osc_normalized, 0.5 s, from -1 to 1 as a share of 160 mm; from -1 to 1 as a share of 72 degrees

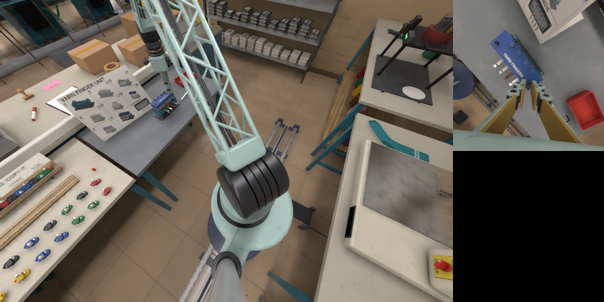R 809 -425 962, 1 0 -100, 70 -71 1, 15. Base. Camera 15 151 1653, 26 -44 -86, -86 -51 0

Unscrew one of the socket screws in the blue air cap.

[0.082, 0.023, 0.005, 0.000, 0.000, 0.000, 0.85, -0.001, 0.001, 0.001]
